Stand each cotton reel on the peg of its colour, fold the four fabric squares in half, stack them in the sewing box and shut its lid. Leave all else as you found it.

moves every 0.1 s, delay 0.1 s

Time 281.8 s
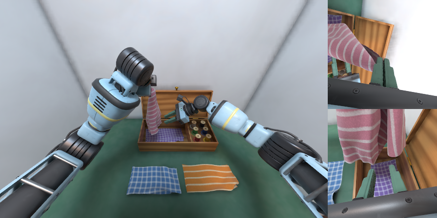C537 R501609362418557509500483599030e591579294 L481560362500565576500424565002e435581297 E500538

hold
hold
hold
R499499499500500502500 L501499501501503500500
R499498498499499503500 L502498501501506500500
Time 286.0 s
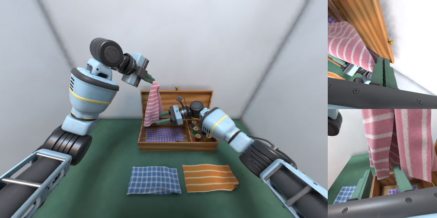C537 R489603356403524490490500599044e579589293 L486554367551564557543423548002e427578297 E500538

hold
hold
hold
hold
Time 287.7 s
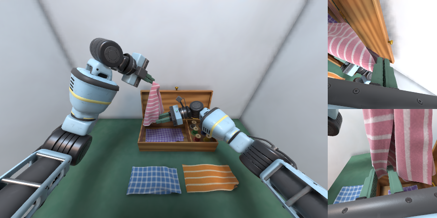C537 R489603356403524490490500599017e579589293 L486554367551564557543423548002e427578297 E500538

R500500500500500500494
hold
R500500500500500500497
hold
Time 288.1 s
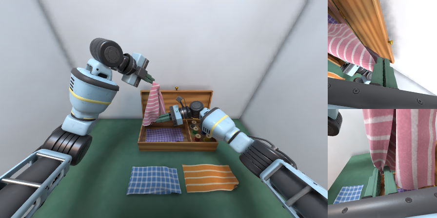C537 R489603356403524490490500599009e579589293 L486554367551564557543423548002e427578297 E500538

R500500500500500500497
hold
hold
hold
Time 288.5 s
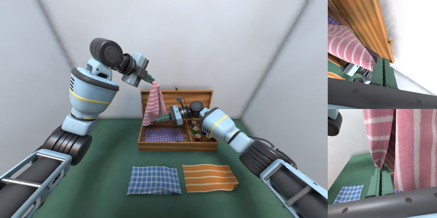C537 R489603356403524490490500599002e579589293 L486554367551564557543423548002e427578297 E500538

hold
hold
hold
hold
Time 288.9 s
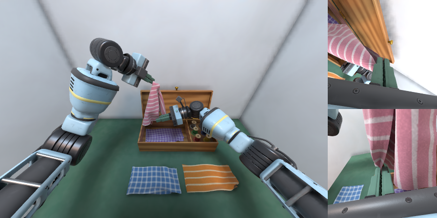C537 R489603356403524490490500599002e579589293 L486554367551564557543423548002e427578297 E500538

R504500501501501498500 L499500501500499500500
R510499502503502495500 L498501501499497501500
R515498503504503492500 L498502501498495501500
R517498503504504490500 L497502501498494501500
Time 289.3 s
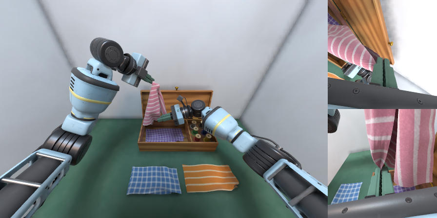C537 R493603357405531494493497600002e584587293 L485555368548566558541424551002e427578298 E500538

R517498503504504490500 L496502502499494501500
R517497504505504490500 L497502502499494501500
R517497504505504490500 L497503502498494501500
R517496504505504490500e517482501 L497504502498495501500
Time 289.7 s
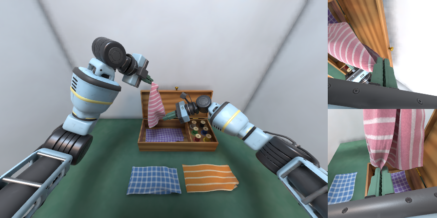C537 R500602358410544502498491600002e591583292 L484556368543567561538426556002e427577298 E500538

R517496505505504489500 L496504502498494501500
R516495505505504489500 L496504502498494501500
R515495504505504490500 L497505502498494501500
R515494504505504490500 L497505502498494500500
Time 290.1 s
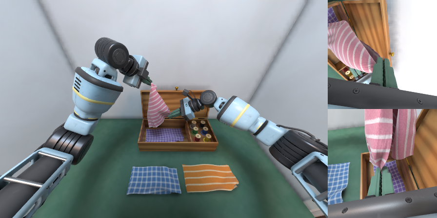C537 R508600360420558512502482598002e599574292 L482558370536570562533429562002e428577298 E500538

R515494505504504490500 L497506502498494501500
R513493505504504490500 L497506501498494501500
R513494505505504490500 L496506501498494501500
R513493505505504490500 L496506502498495501500
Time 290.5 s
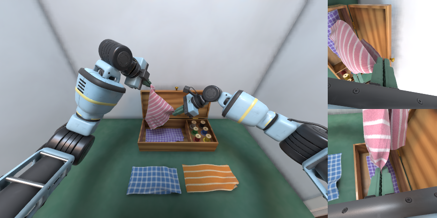C537 R514597362431569521505475597002e602567292 L481561370529572563528431567002e429578298 E500538

R513493505505504489500 L497506502498494501500
R512492506505504489500 L497506502498494501500
R511492506504504490500 L497507502498494501500
R510491506505504490500 L496508502498494500500
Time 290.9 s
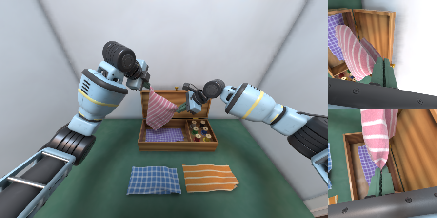C537 R519593365444577531507467594002e604561293 L479564371522574563522433571002e430578298 E500538

R509491505505503490500e500482502 L497508502498494500500
R509491505505504489500 L497507501498494501500
R509490506505504489500 L497507501498494501500
R508490506505504490500 L497508502498494501500
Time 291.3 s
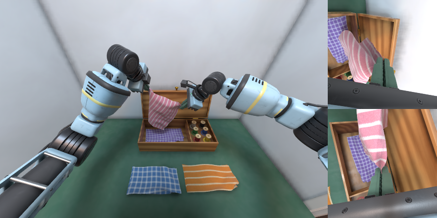C537 R523590367457582539506460591002e603555294 L478566372517576563517435574002e430578298 E500538

R507490506505504490500 L497509502498494501500
R506490506504504490500 L497509502499494501500
R505489506504504490500 L496509502498494501500
R503489506505504490500 L496509502498494501500
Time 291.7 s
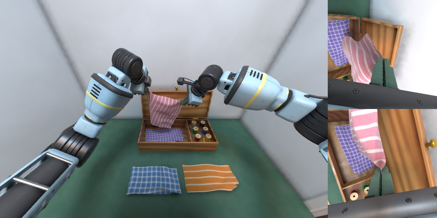C537 R526585369472584547505453588002e601549295 L476570373510578562511437577002e432579298 E500538

R502490506505504489500 L497508501498494500500
R502489506505504490500 L497509501498494500500
R502488506505504490500 L497510502498494501500
R501490506505504490500 L497510502498495501500
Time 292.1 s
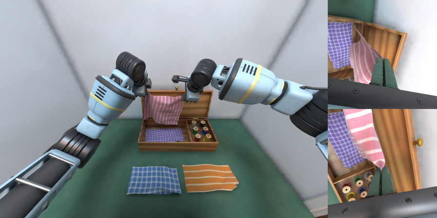C537 R527580372491583555502445583002e595543297 L475575373503580560503440580002e433580297 E500538

R501492505504503492500 L498507501499496501500
R501495503502502495500 L499504501499497500500e498499501
R501497502501501498500 L500502500
hold
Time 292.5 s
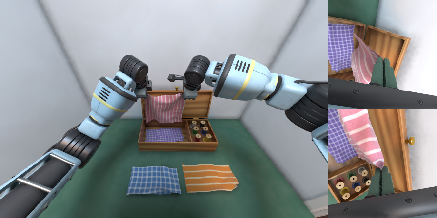C537 R528577374500581558500442581002e591540298 L474577374500581558500442581002e433580297 E500538

hold
hold
hold
hold
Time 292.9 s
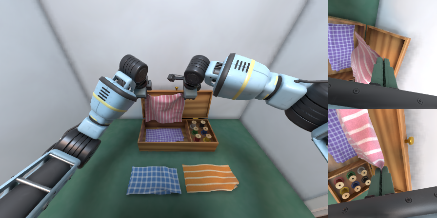C537 R528577374500581559500441581002e591540298 L474577373500581558500442581002e433580297 E500538

hold
hold
hold
hold
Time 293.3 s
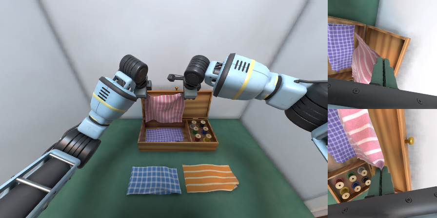C537 R528577374500581559500441581002e591540298 L474577373500581558500442581002e433580297 E500538

hold
hold
hold
hold
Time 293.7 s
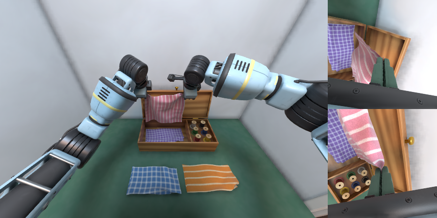C537 R528577374500581558500442581002e591540298 L474577373500581558500442581002e433580297 E500538

hold
hold
hold
hold
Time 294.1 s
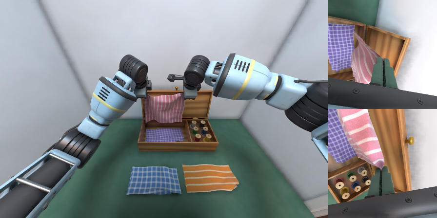C537 R528577374500581558500442581002e591540298 L474577373500581558500442581002e433580297 E500538

hold
hold
hold
hold
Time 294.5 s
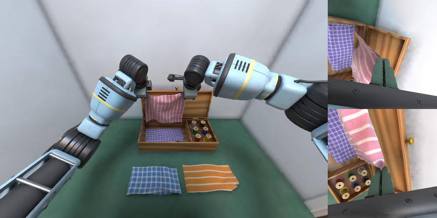C537 R528577374500581558500442581002e591540298 L474577373500581558500442581002e433580297 E500538

hold
hold
hold
R500500495 L499500496
R501500489499500500500 L499501490499500500500
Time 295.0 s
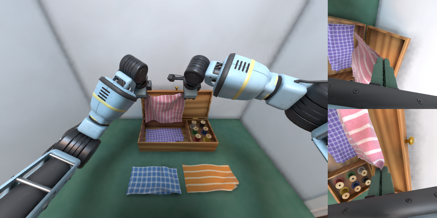C537 R528577374500581559500441581002e591540298 L474577373500581558500442581002e433580297 E500538

R502501485498500500500e506495497 L498502485498500500500
R501503483498500500500 L498503483498500500500
R501504482498500499500 L498505482498499500500
R501506481497500499500 L499507482497499501500
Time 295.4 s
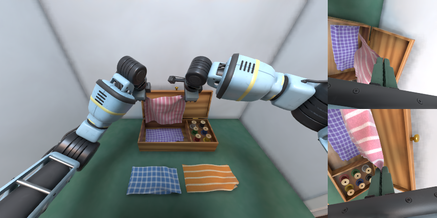C537 R528578367500582557500443582002e595539297 L473578367500582557500443582002e431584296 E500538

R501506482497500500500 L499507483497500501500
R501508482497500500500 L500508483497500500500
R500510483497500500500 L500510483497500500500
R500511485497500500500 L500512485497500500500e491506496
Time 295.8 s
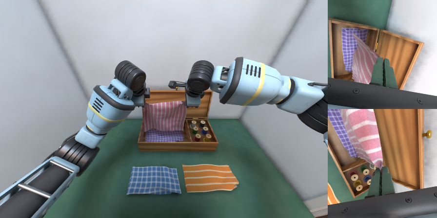C537 R528581359500585553500447585002e598540296 L473582359499585553500447585002e430588293 E500538

R500513487497500500500 L500514487497500500500e487504497
R500515489498500500500 L499515489497500500500e489504496
R500517491497500500500 L500517491497500500500e489504496
R500516493497500500500 L500516493497500500500e488501497
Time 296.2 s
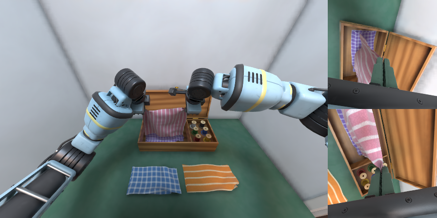C537 R529587353500587550500450587002e599543295 L473588353499587550500450587002e425590292 E500538

R500514495 L500514495497500500500e492502498
R500508498499500500500 L500508498498500499500
R500505499 L500504499
L500501500
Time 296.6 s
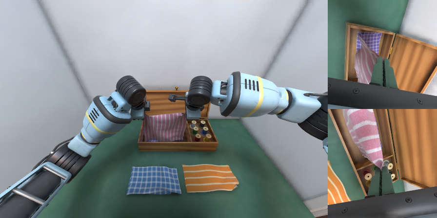C537 R529592352500588547500453588002e599545295 L473593352500588547500453588002e423591291 E500538

hold
hold
hold
hold
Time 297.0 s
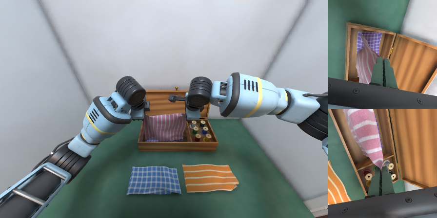C537 R529593352500588547500453588002e599545295 L473593352500588547500453588002e423591291 E500538

hold
hold
hold
hold
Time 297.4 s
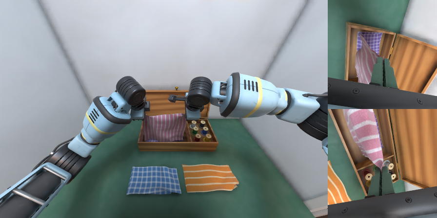C537 R529593352500588547500453588002e599545295 L473593352500588547500453588002e423591291 E500538

hold
hold
hold
hold
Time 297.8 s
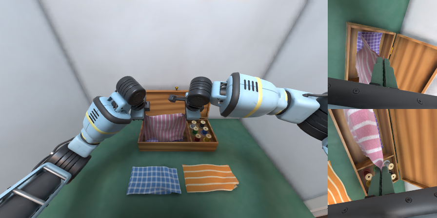C537 R528593352500588547500453588002e599545295 L473593352500588547500453588002e423591291 E500538

hold
hold
hold
hold
hold
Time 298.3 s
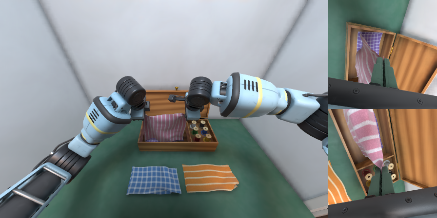C537 R528593352500588547500453588002e599545295 L473593352500588547500453588002e423591291 E500538

hold
hold
hold
hold
hold
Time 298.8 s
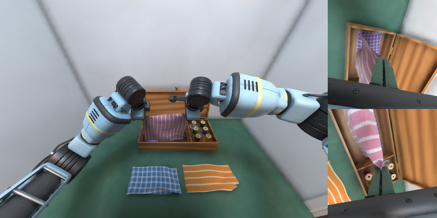C537 R529593352500588547500453588002e599545295 L473593352500588547500453588002e423591291 E500538

R500504500499500500500 L500505500
R500509501 L500509501499500500500
R500513503499499500500 L500513503498500501500
R500513506498499501500 L501513505498500501500
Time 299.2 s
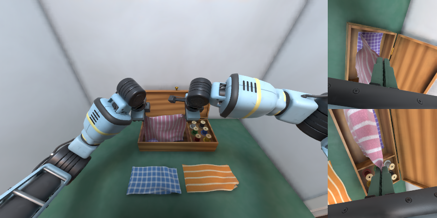C537 R529595352500589546500454589002e599546296 L473595352500589547500453589002e423592290 E500538

R500512510 L501512509
R500510513499500500500 L500510513499500499500
R500510513 L500510513
R500510513499500500500 L500510513499500500500
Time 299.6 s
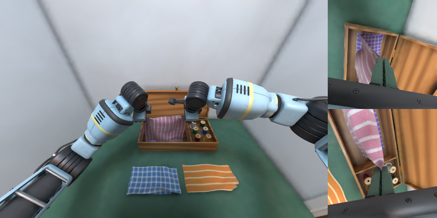C537 R528600357499590544499456590002e597550297 L473601356500590544500456590002e424593290 E500538

R500511512e493502503 L500511512
R500511512 L500511512
R501511512 L500512512
R500513511 L500512511499500500500
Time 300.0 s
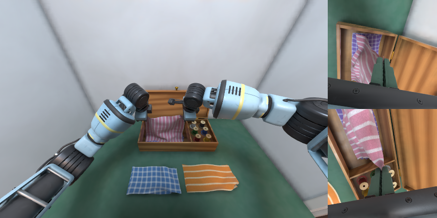C537 R529605362499590543499457590002e594552298 L473606362499590543500457590002e426593291 E500538

R500512510499500500500 L500512510
R500512510 L501512511
R500512511 L500512511
R500512511 L500512511
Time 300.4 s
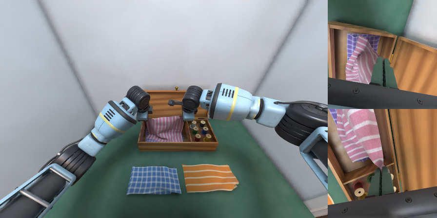C537 R529611367499591542499458591002e591555299 L474612367499591542500458591002e428593291 E500538

R500512511 L500512511e502497502
R501512511499500500500 L500512511499500500500
R500512512 L500511511
R500512511 L500512511
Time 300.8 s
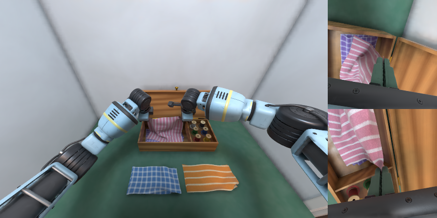C537 R529616371499591542499458591002e588557300 L473616371499591542500458591002e429592292 E500538

R500512511 L500512512
R500511512500500500500 L500512512499500500500
R500512511 L500512511
R500512510499500500500 L501511510
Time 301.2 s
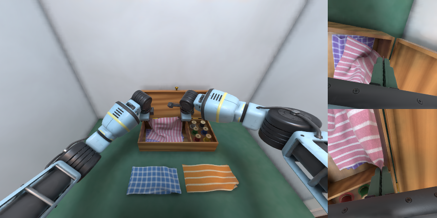C537 R529621377499591541499459591002e584560301 L473622377499591541500459591002e432590293 E500538

R500509508 L500508508
R500505506 L500505506
hold
hold
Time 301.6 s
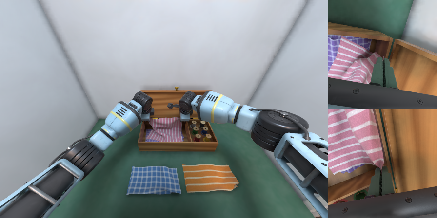C537 R529625380499592540500460592002e580563301 L473626380499591541500459591002e435589293 E500538

hold
hold
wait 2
R500496496 L500496496500500499500
R500491492501501499500 L499492492500501498500
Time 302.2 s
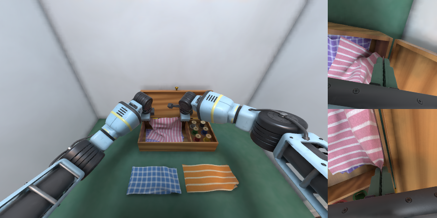C537 R529625380499592540499460592002e580562301 L474625380500591541500459591002e434590293 E500538

R500487488 L499488488500501497500
R500485486500501498500 L499485486500501497500
R500483485501501498500e510486499 L499484485500501496500
R500484485 L499484485500501496500
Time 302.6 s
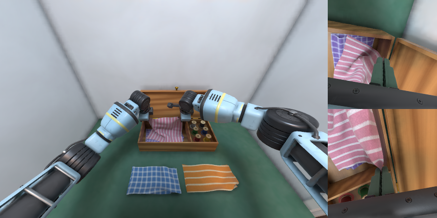C537 R529619375502591542500458591002e585558301 L473620375504591542500458591002e429593291 E500538

R501484485500501498500 L499484485500502496500
R501484485501501498500 L499484485500502496500e487503497
R500483486501501498500 L499484486501502496500e487502497
R501484485501501498500 L499484486501502496500
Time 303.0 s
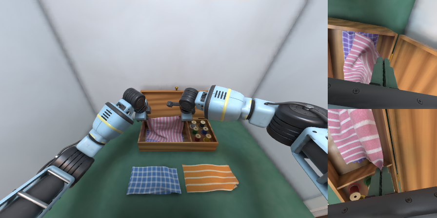C537 R529612369504590543500457590002e588554300 L473613369510590542500458591002e425594289 E500538

R500483485 L499484485501502496500
R501484485501501498500 L499485485501502496500
R501483486501501498500 L499484486501502496500
R500483486501501498500 L500483486501502496500
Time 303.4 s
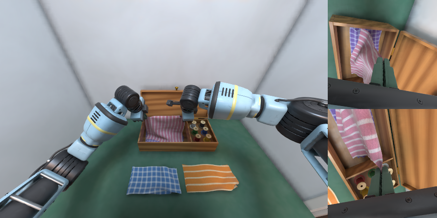C537 R529604361508589545500455589002e592549299 L473605361518588544500455589002e419596287 E500538

R501483487501501498500 L499483486501502497500
R501482487501501498500 L499483487501502497500
R501482487501501498500e502486498 L499483487501501497500
R501483488502501497500 L499484488501501497500
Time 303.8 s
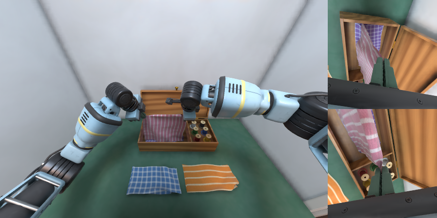C537 R529596355511588547500453588002e594544298 L472597355524586545500453588002e417597286 E500538

R500487491 L499487491501501498500
R500492495501501499500 L499492494501501498500
R501496498500501499500 L500496497
hold
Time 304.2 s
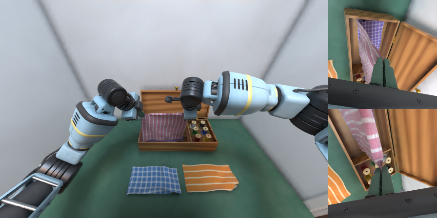C537 R530591352514587548500451587002e594542298 L472593352528584546500452588002e416597286 E500538

hold
hold
hold
R500500500
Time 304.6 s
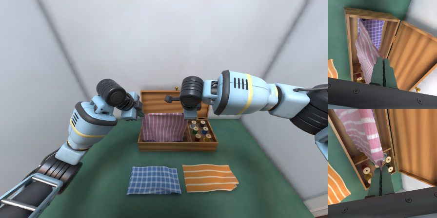C537 R530591352514587548500452588002e594542298 L472593352528584546500452588002e416597286 E500538

hold
hold
hold
hold
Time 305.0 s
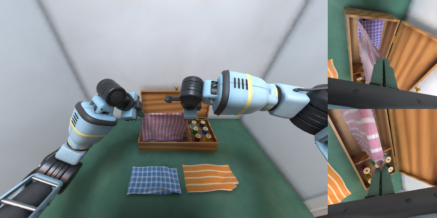C537 R530591352514587548500452588002e594542298 L472593352528584546500452588002e416597286 E500538

hold
hold
hold
hold
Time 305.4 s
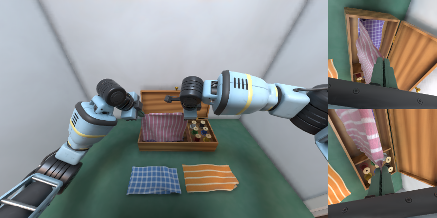C537 R529591352514587548500452588002e594542298 L472593352528584546500452588002e416597286 E500538

hold
hold
hold
hold
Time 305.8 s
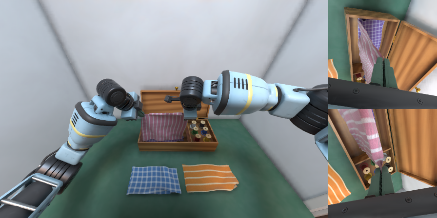C537 R529591352514587548500452588002e594542298 L472593352528584546500452588002e416597286 E500538

hold
hold
hold
hold
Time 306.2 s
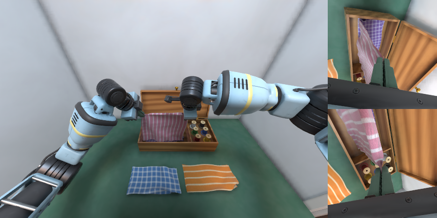C537 R529591352514587548500452588002e594542298 L472593352528584546500452588002e416597286 E500538

R500503498 L500503498
R500507496 L500507497
R501511496499500500500 L500511497499500501500
R501513498498500500500 L500514497
R501514501 L500515499498500500500e496505496
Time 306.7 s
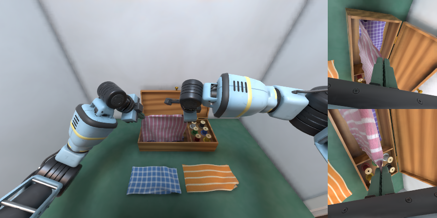C537 R530595350514587547500453588002e594544298 L473596350527585546500453588002e416599284 E500538

R500513503499500500500 L500515501
R500513506 L500514504
R500511509499500500500 L500513507499500500500
R500508511 L500510510
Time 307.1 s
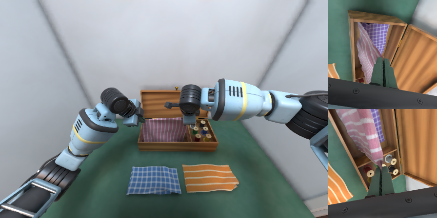C537 R530601352514588545500454589002e593547298 L473602351527585544500454589002e415601282 E500538

R501506513 L500508512
R501506513 L500506513
R500506513 L500505514
R500506513500500500500 L499506514
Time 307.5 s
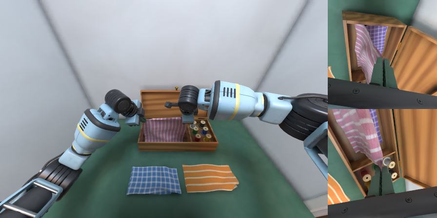C537 R530603358514588545500455589002e591549299 L473606357527586543500455589002e417600283 E500538

R500508512 L500508513499500500500
R500509511499500500500 L500508512
R500510511e493502502 L500509511499499500500
R500510510 L500510510
